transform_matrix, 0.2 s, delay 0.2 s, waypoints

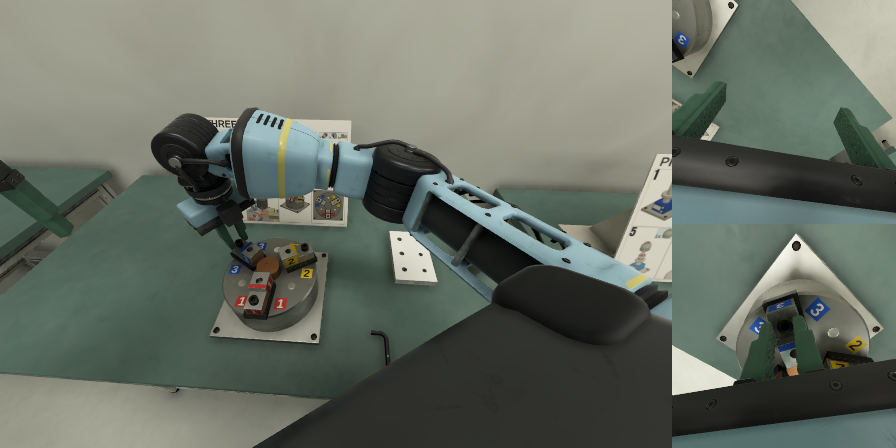R 558 20 144, 1 0 -100, 42 -91 1, 20. L 514 252 303, -1 0 -100, 0 100 0, 110. Base. Head -26 46. Camera 189 -35 506, 63 -30 -72, -44 -90 0
right matrix: 0.908 0.418 0.013 0.558 0.418 -0.909 -0.001 0.020 0.012 0.006 -1.000 0.144; gripper: 0.020
left matrix: -1.000 0.000 -0.007 0.514 0.000 1.000 -0.001 0.252 0.007 -0.001 -1.000 0.303; gripper: 0.110
base: 0.000 0.000 0.000
head: -0.452 0.801

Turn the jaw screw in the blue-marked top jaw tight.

right matrix: 0.168 0.986 0.010 0.558 0.986 -0.168 0.001 0.020 0.003 0.010 -1.000 0.146; gripper: 0.025
left matrix: -1.000 0.000 0.000 0.514 0.000 1.000 0.000 0.251 0.000 0.000 -1.000 0.304
head: -0.450 0.800
